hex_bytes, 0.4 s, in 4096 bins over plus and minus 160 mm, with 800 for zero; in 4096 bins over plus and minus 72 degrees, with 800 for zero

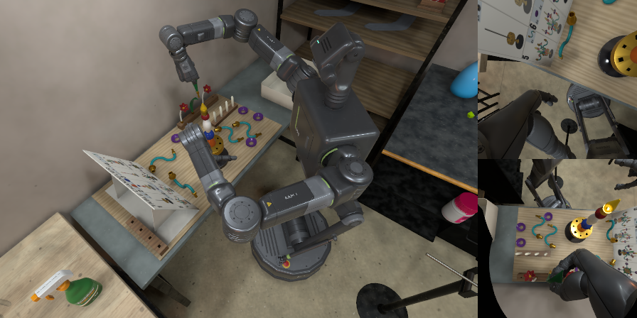R -229 680 971, -7 70 71, 34 68 -65, 1, tips 14 38 125, 23 54 126, 6 55 125, -10 43 56, -22 42 51. L -84 794 536, 75 63 20, 54 -76 36, 96, tips 15 12 123, 23 -106 124, 6 -106 125, -10 -40 66, -22 -39 60. Base. Camera 1876, -4 80 59, 100 4 0

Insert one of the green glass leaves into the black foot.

666B8454D77D9FC9F4FFF8038097F77F88088008008007F38008008008008008007FB7FF80C800800800000800800800800800800800800800800800800800800800800800800
